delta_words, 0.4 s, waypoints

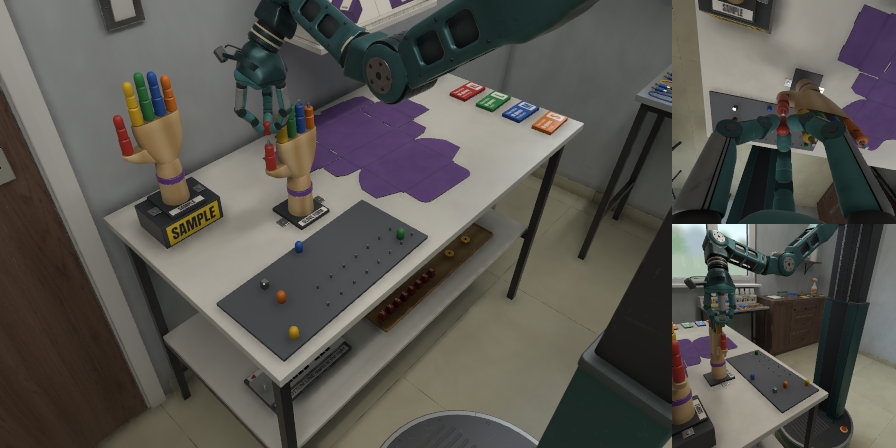R -136 527 893, 0 100 0, 87 0 50, 11, tips 0 -14 151, 11 6 152, -12 7 152. Base. Camera 790, 0 66 75, 100 1 0

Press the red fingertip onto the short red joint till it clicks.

R down 34 tipaway 0 open 8t500524485i470483476m530482475 B500500500
